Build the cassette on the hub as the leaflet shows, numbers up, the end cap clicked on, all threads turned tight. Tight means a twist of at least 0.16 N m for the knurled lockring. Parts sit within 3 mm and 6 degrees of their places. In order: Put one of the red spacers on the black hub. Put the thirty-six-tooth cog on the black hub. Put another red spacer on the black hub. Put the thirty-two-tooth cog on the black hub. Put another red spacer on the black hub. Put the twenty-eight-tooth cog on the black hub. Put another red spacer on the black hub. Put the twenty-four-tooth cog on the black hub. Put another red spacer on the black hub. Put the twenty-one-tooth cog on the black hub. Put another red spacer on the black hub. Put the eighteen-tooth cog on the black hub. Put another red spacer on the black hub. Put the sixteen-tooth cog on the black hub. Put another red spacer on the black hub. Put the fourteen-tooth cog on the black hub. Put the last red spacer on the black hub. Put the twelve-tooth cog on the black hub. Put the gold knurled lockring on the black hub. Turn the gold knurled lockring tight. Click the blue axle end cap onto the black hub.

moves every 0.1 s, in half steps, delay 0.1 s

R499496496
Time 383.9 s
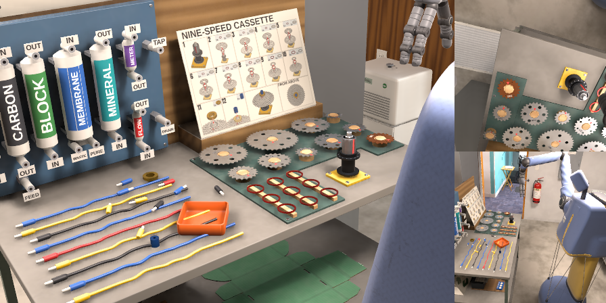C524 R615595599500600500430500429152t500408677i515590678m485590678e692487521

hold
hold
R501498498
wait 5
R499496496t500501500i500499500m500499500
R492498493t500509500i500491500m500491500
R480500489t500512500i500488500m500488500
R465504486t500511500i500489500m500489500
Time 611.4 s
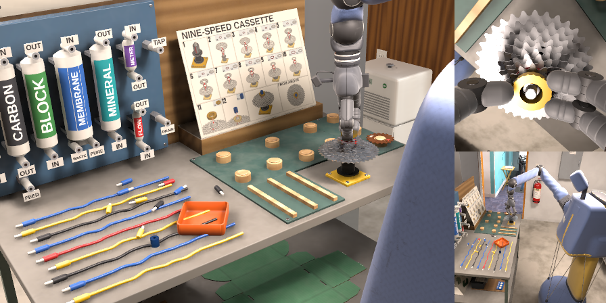C524 R567646592503600494524505597030t500473658i515524659m485526660e667535575

hold
Rm500496499
hold
hold
R499500497500516500500t500507498i500494498m500495498
R499500497500536500500
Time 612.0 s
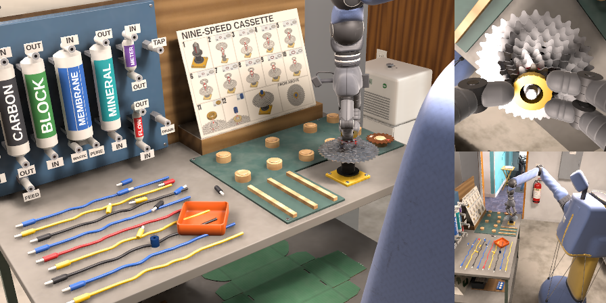C524 R567646592503600493525506597029t500473658i515524659m485526660e667535575

R499500497500564500500e517520499
R499500497500586500500
R499500497501598498500e525530500
R499500497501600498500e526524498
R499500497501600498500
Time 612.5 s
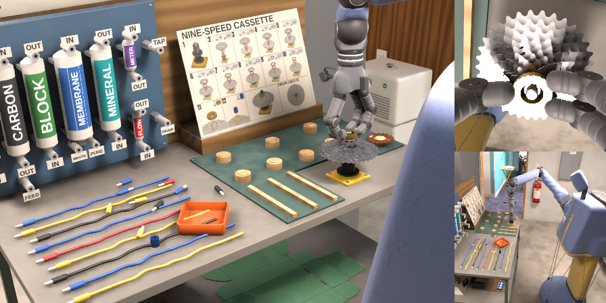C524 R567646592498600492581506559029t500474658i515524659m485526660e671540575

R499500497502598501500e525528495
R499500497502598501500
R499500496500596500500e518522497
R499500497501596498500
R499500497501596498500
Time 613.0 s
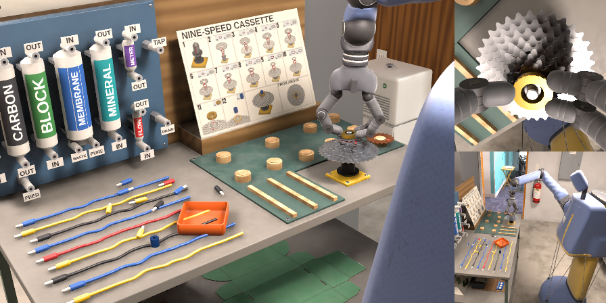C524 R567646593493600496597506476029t500474658i515525659m485526660e677545574

R499500496501596498500e511514499
R499500496500596500500
R499500497500598500500e500502500
R499500496500596500500
R497500495501596498500m500493497
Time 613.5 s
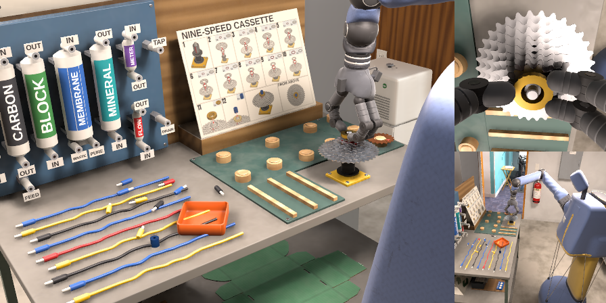C524 R567646593493600503543506410029t500474658i515525659m485526660e678547574

R499500497501596498500e485494506
R499500497501596498500
R497500497500596500500e484490505
R497500497500596500500
R499498497500596500500e479490506
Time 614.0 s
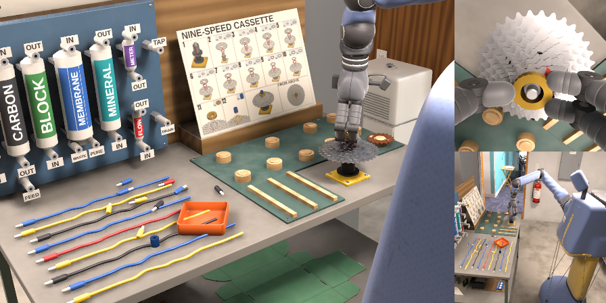C524 R568646593498600507459506409029t500474658i515524659m485525660e675544575

R499498497500598500500
R497498497500598500500e477492507
R499498497500598500500
R499498497500598500500e481494506
R499498497500598500500
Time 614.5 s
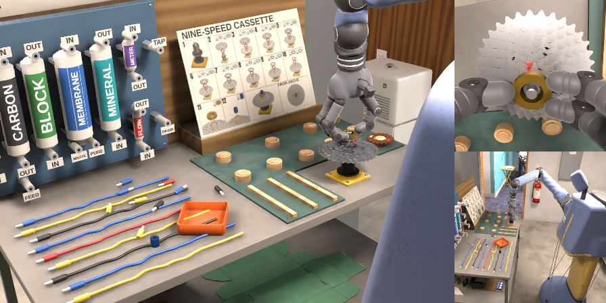C524 R568646592504600506404506473029t500474658i515524659m485525660e670541576

R499498497500600500500e484498505
R499498497500602500500
R499498497500602500500e492502504
R499498497500602500500
R499498497500602500500e502506501
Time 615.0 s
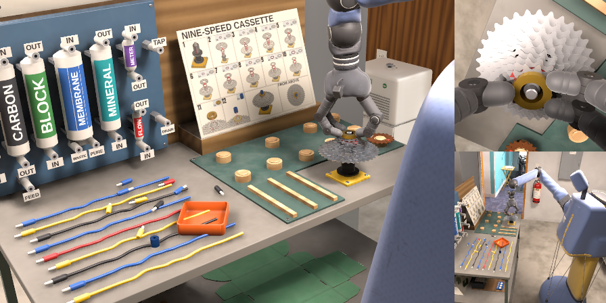C524 R568646592508600500420506559028t500473658i515524659m485525660e666540578

R499498497500604500500
R499498497502582501500e511512499
R499498497502542501500
Rt500506498m500495498
hold
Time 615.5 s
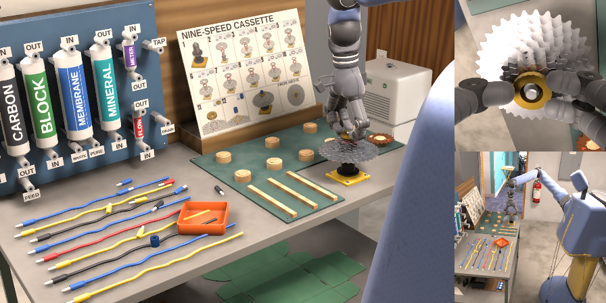C524 R567646592506600496473506596028t500474658i515524659m485525660e666541578

hold
Rt500503499i500497499m500498499
Rt500501500i500499500m500499500
Rt500498500i500501500m500501500
Rt500497500i500503500m500503500
Rt500496500i500504500m500504500
Rt500495501i500506500m500505500
Rt500496500
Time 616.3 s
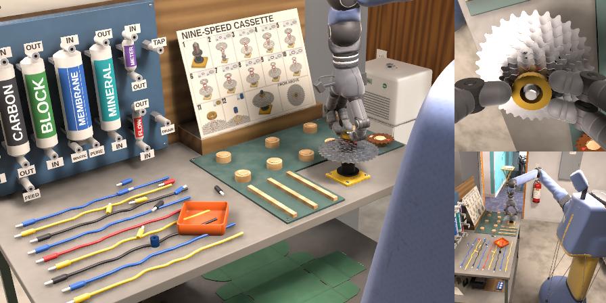C524 R567646592506600496473506596036t500470659i515527659m485529660e666541578

Rt500498500i500503501
hold
hold
R501498498503492505500
R499498497507476511500
R501496496506454513500
